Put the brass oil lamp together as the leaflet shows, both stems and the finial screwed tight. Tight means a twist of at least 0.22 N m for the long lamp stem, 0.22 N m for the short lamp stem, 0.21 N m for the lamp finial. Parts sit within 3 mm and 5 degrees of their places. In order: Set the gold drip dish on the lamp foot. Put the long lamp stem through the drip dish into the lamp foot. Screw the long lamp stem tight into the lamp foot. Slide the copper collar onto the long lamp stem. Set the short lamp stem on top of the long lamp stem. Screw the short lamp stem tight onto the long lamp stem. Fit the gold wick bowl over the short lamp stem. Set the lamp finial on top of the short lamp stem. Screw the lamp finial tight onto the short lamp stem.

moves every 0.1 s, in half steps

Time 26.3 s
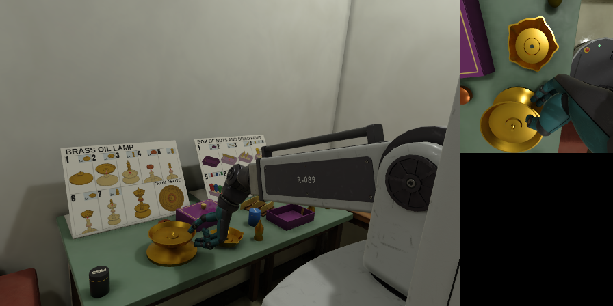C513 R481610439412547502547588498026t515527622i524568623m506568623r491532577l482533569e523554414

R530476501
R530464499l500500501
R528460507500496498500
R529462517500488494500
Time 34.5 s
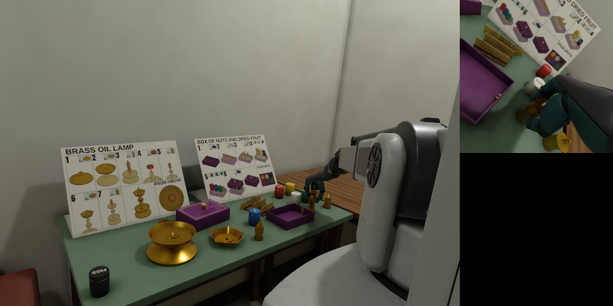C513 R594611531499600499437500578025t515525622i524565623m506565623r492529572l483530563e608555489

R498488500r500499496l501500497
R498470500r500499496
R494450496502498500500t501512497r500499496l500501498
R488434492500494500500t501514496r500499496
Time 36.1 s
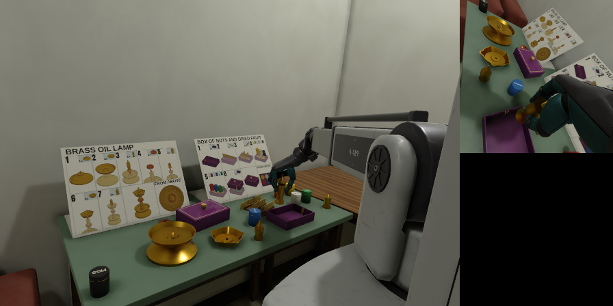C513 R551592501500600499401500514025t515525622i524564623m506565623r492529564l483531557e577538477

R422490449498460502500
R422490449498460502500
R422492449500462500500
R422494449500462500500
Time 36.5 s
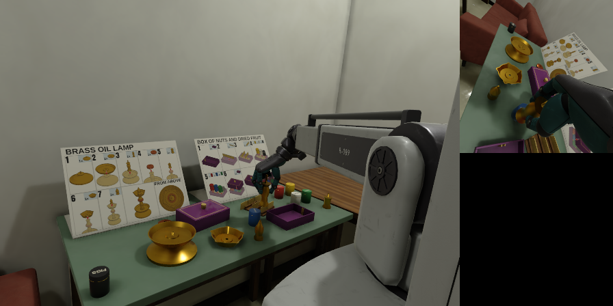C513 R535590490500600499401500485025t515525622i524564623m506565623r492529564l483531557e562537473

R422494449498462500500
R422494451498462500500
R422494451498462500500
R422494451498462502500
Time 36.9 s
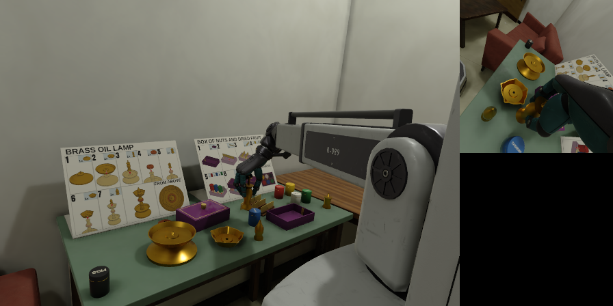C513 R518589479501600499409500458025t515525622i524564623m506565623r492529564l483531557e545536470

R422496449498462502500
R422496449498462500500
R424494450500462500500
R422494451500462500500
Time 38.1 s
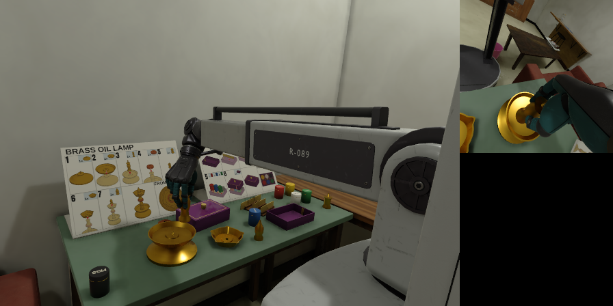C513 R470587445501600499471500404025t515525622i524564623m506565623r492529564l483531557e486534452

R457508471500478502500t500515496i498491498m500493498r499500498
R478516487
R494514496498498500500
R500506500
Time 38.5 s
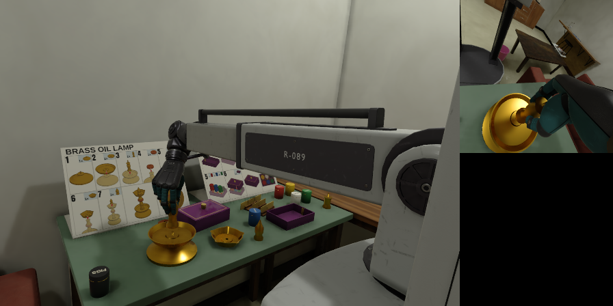C513 R464590441501600499481499402025t514525622i524564623m506565623r492529564l483531557e479537449

hold
hold
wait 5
R504498502
hold
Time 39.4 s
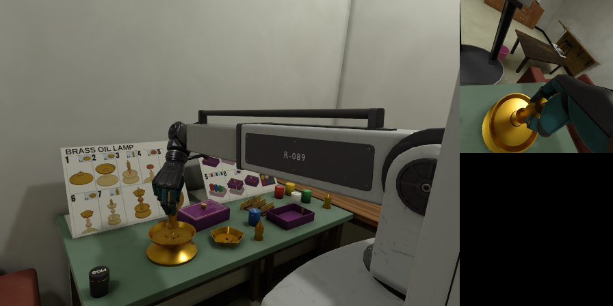C513 R464590441501600499481499402025t514525622i524564623m506565623r492529564l483531557e479537449

hold
R502498502
R502504502
R502512500502498502500
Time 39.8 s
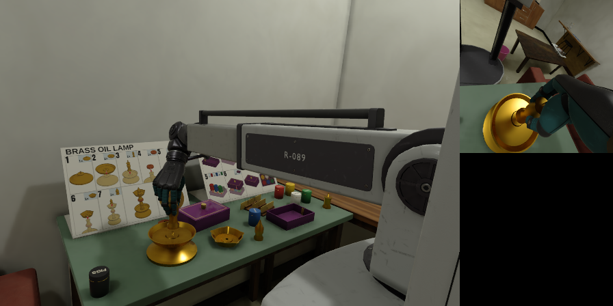C513 R464591441501600499481499402025t514525622i524564623m506565623r492529564l483531557e479537449

R502514500
R502510500
R502506502
R502506502
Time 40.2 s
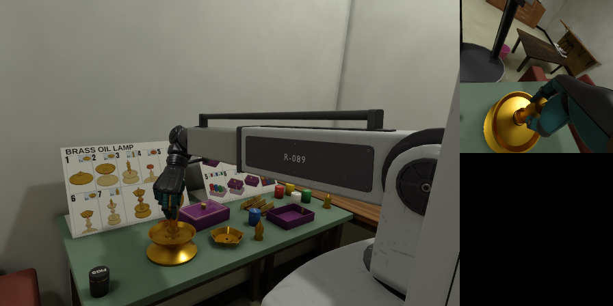C513 R464594441500600500482500402025t514525622i524564623m506565623r492529564l483531557e479540449

R502506502
R502506500
R500506500
hold
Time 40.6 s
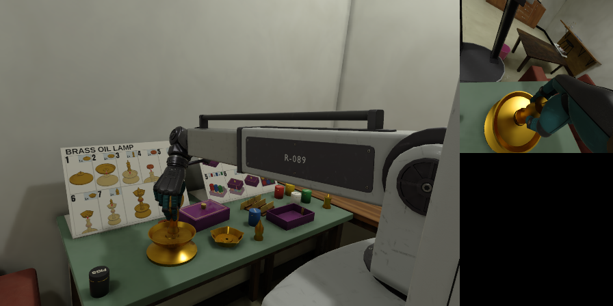C513 R464594441500600500482500402025t514525622i524564623m506565623r492529564l483531557e479540449

Rt502515496
hold
R500504502
R500498502
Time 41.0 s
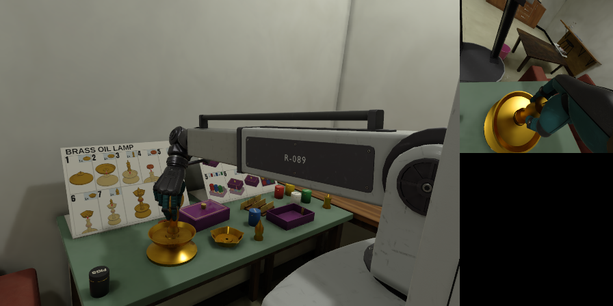C513 R464594441500600500482500402025t515525622i524564623m506565623r492529564l483531557e479540449

R500492502
R502488502
R502484500
R502488500
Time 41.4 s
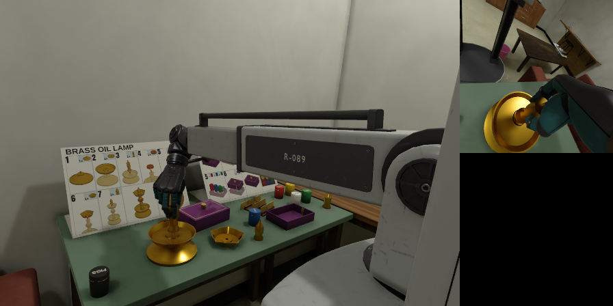C513 R464592441500600500482500402025t515525622i524564623m506565623r492529564l483531557e479539449

hold
hold
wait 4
R498502502
R498504500
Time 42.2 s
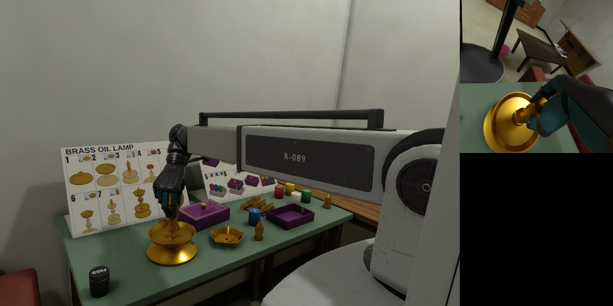C513 R464593441500600500482500402025t515525622i524564623m506565623r492529564l483531557e479539449

R498506500502502500500
R500506500
R502506502500500500500
R502506502
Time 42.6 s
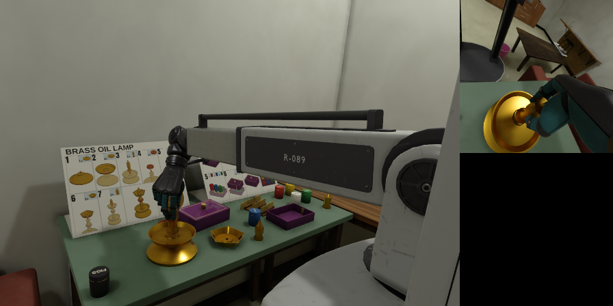C513 R464594441501600500482500402025t515525622i524564623m506565623r492529564l483531557e479540448

R502504502
R500504502
hold
R502500500
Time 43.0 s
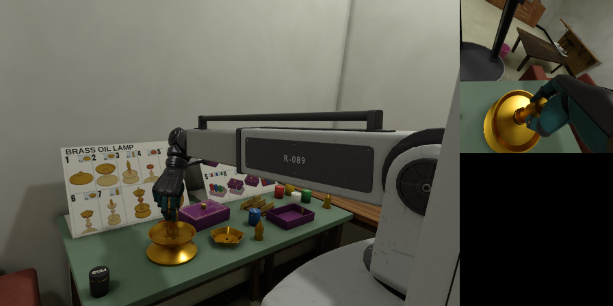C513 R464595441501600500482500402025t515525622i524564623m506565623r492529564l483531557e479541449

hold
hold
R500500502
R500502502
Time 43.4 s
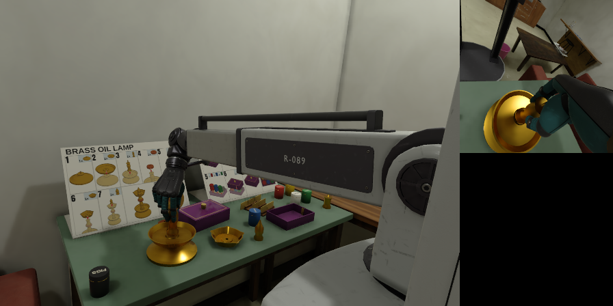C513 R464596441500600500482500402025t515525622i524564623m506565623r492529564l483531557e479541449

R502502502498500500500
R502502502498504500500
R502500502498530500500
R500500500500558500500
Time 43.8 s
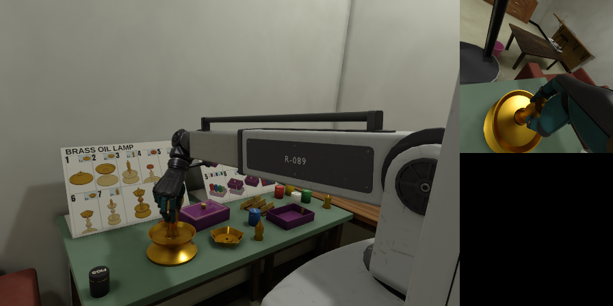C513 R464596441501600499467499405025t514525622i524564623m506566623r492529564l483531557e481542449

R500500500500584500500
R500500500500600500500
R500500502500608500500
R498500502500610502500
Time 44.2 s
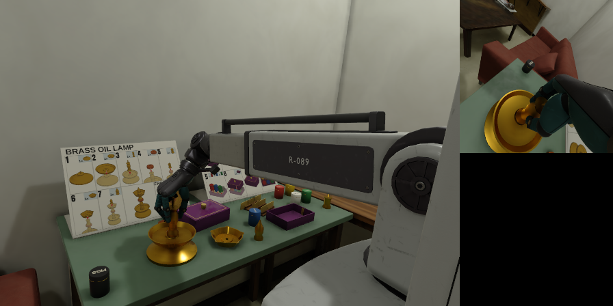C513 R463596441501600498413500451025t514525622i524564623m506565623r492529564l483531557e496542440

R498500502502610502500
R500500502502610500500
R500500502502610500500
R500500502502610500500
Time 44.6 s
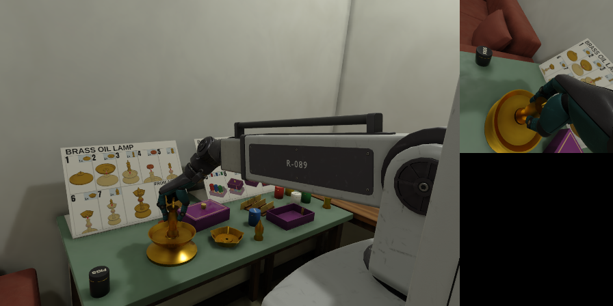C513 R463596441501600498404502529025t514525622i524564623m506565623r492529564l483531557e504541420

R500500502502606502500
R500500502504602500500
R500500502504598500500
R500500502502598500500
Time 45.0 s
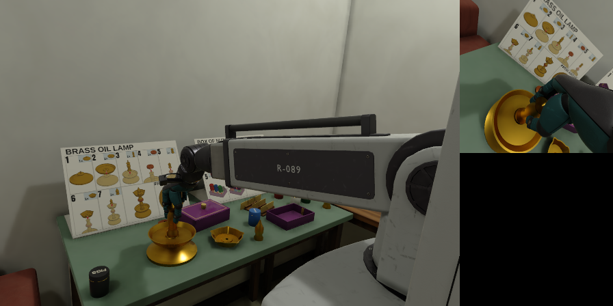C513 R463596441500600498449501586025t514525622i524564623m506566623r492529564l483531557e498541403

R500500502502602500500
R500500504502608498500
R502500504502610498500t504514496m500491497
R502500504502610498500
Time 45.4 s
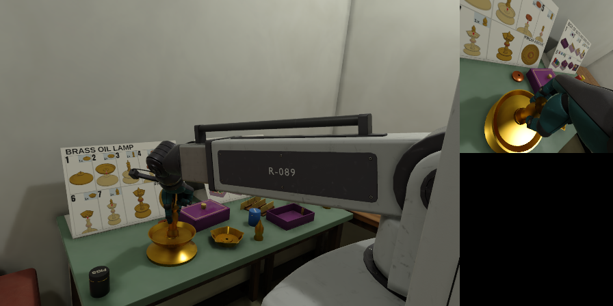C513 R464596442499600499525501597025t515525622i524564623m506565623r492529564l483531557e482541398

R502500502500610498500
R500500502500610498500
R500500502500610498500
R502500502498608498500
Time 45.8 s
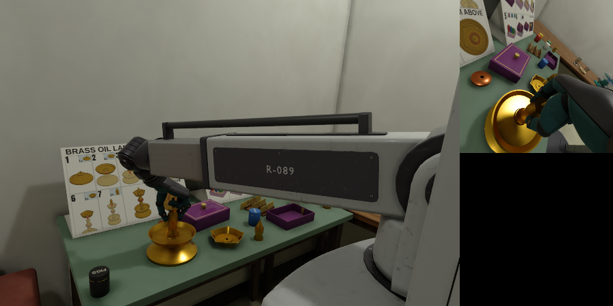C513 R464596442499600501587500549025t515525622i524564623m506565623r492529564l483531557e463542407

R502500502498610500500
R502500502500610502500t502514496m500492497
R502500500502596506500t501507498i499496499m500496498r500500499
R502500500504574508500t500499500i500501500m500501500r500500501l500500501
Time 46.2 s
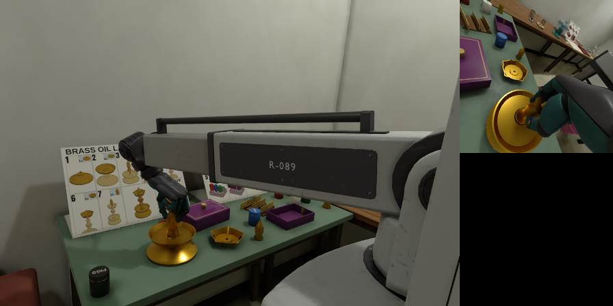C513 R464596442497600504598503478026t515524622i524564623m506566623r492529564l483531557e455542424

R500500502502540504500r499500500l499500500
R500500502498502500500i500501500r500500499l501500500
R498500502496460496500t500499500m500501500r500500499l501500500
R498502504494422492500t500498500i500501500l501500500
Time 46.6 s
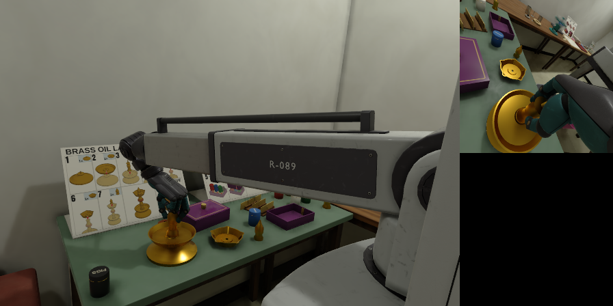C513 R464596442498600503599502487029t515523622i524567623m506568623r492529564l483531557e455541425

R498500504494402492500t500495500i500506500m500506500r500500501l500500502
R498500502498396494500i500509500m500508499r500500505l500500506
R500498500500396498500t500498500i499507500r499501509l500499507
R500498500502394500500m500502500l500500506
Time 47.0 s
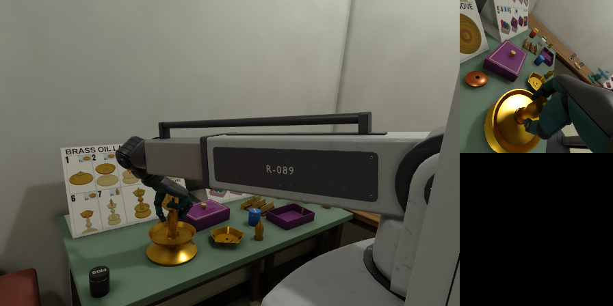C513 R464597442501600499581500559041t515519622i524574623m506576623r492529571l482530562e460542410

R502498500502394502500t500501500r500501505l501500506
R502500500502394502500r500501503
R502498500502394500500r500501503l500500504
R502498500500396500500r500501502
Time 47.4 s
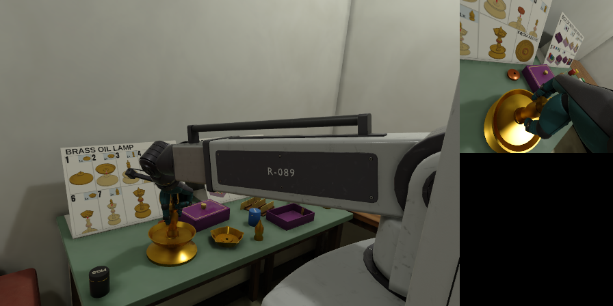C513 R463597441501600499517501599040t515520622i523575623m506575623r492530576l482530567e478541399

R502498500500396502500r500501502l500501502
R502500500500394504500
R502498502500398504500l500501501
R504498504502402504500l500501501
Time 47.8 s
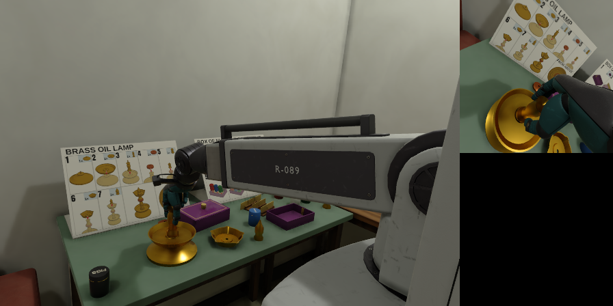C513 R463597441501600499445502583040t515520622i523575623m506575623r492531578l482531569e496541401

R502498504500402502500l500501501
R502500504500400502500l500501502
R502498504498396504500
R502498504498396504500
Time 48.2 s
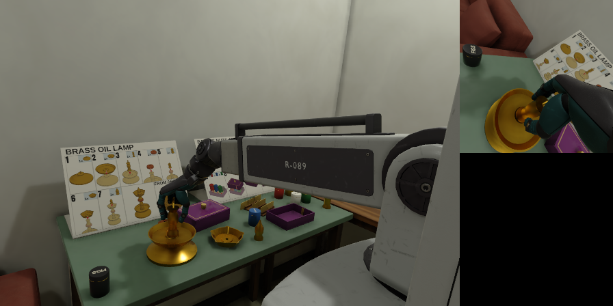C513 R464596441501600499403501524040t515520622i523575623m506575623r492531578l482532570e504541416

R500498504498396502500
R500500504498394502500
R500500502498394500500
R502500502498396500500
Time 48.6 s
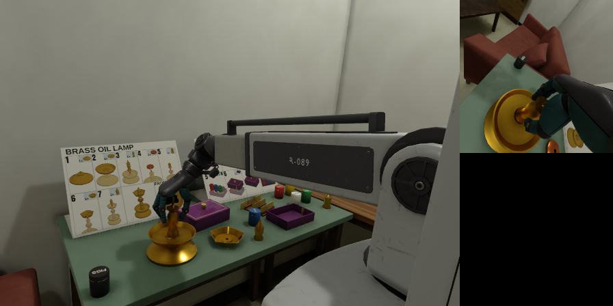C513 R464596441501600500413501450040t515520622i523575623m506575623r492531578l482532570e499542435

R500498502498396500500
R500498504498394498500
R500498504498394498500
R500500502502394500500
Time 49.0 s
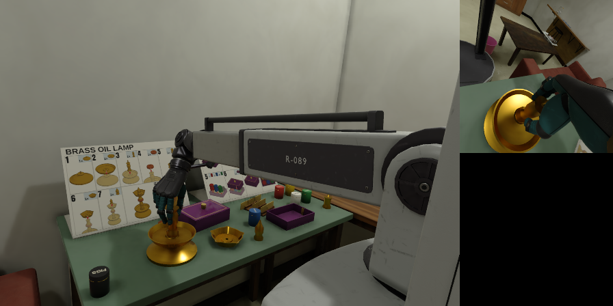C513 R464596441500600501473501404040t515520622i523575623m506575623r492531578l482532570e483542448

R502500502504404502500t500504500i500495500m500496500
R502498500506424502500t500507500i500492500m500493500
R500498500506448502500t500510500i500489500m500490500
R500500500504474500500t500511500i500493500m500489500
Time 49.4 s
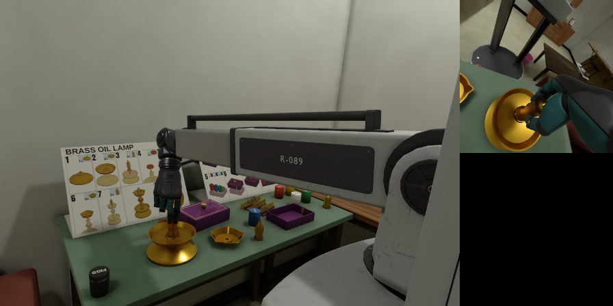C513 R464596441496600504522505402027t516526623i524568623m506568624r492531578l482532570e471541446

R500500502t500501499i500497499m500499499
Rt500506497i500495499m500498498r500500498l500500499
Rt500511495i499493498m500495497r500499496l501499497
R502500502t500515495i499490498m500492497l502499496
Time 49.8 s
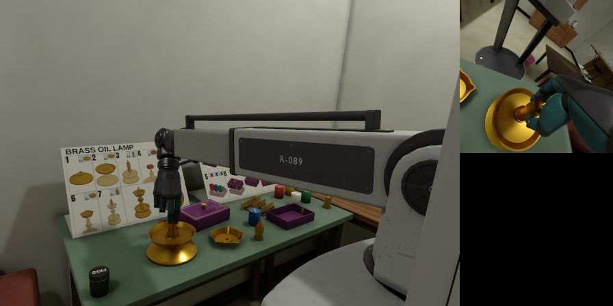C513 R464596441497600504523505403026t516527622i524567623m506567623r492531576l482531568e470541446

Rt500514496r500499496l502499496
Rr500499496l502500496
Rr500499496l501499496
Rr500499496l501499496
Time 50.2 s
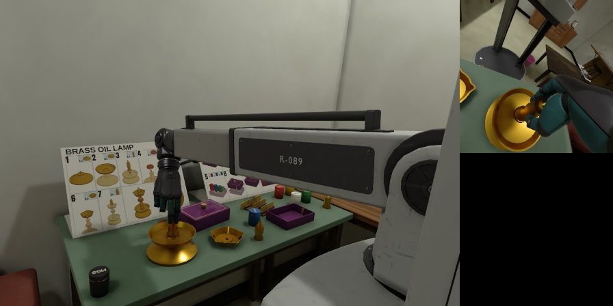C513 R464596441497600504523505403025t515527622i524567623m507567623r492530572l484530563e470541446

Rr500499496l501499496
R500500502498512500500r500499496
R500500502494540498500r500499496
R500500504492570496500t501514496m499493498r500499496l500501499
